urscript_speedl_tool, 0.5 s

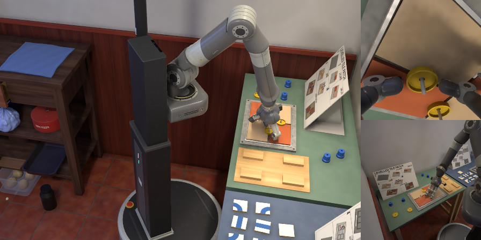R 437 1359 1610, 19 96 18, -34 -11 93, 49, tips 0 -37 159, 30 111 168, 0 36 162, -30 118 162. Base. Camera 1390, 0 63 78, 100 -1 0

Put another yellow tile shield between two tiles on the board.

speedl(in_tool([-0.029, 0.036, -0.087, 0.01, 0.03, -0.04]), a=5)
rq_move(171)
set_thumb([0.000, 0.000, 0.000])
set_index([0.000, 0.009, -0.007])
set_middle([0.000, 0.000, 0.000])
set_ring([0.000, 0.005, -0.004])
set_base([0.000, 0.000, 0.000])
